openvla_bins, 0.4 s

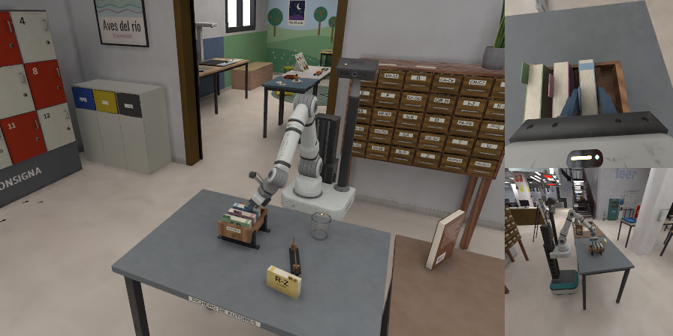R -18 180 1485, -55 62 56, 40 -39 83, 36. Base. Camera 926, 1 -90 -43

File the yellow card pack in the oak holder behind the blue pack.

128 126 126 128 128 128 103 128 128 128
